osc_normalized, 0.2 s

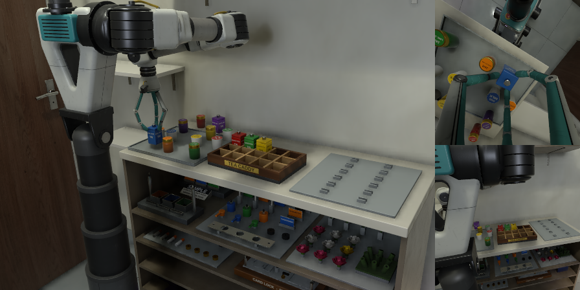R 389 104 97, 0 0 -100, 4 100 0, 43, tips 0 -26 198, 25 13 199, -25 13 199. Base. Camera -754 -974 604, 77 53 -36, 55 -83 -4

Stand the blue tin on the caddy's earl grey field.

[0.008, -0.040, 0.156, 0.000, 0.000, 0.000, 0.68, 0.000, 0.000, 0.000, 0.000, 0.000, 0.000, 0.000, 0.000, 0.000, 0.000, 0.000, 0.000]
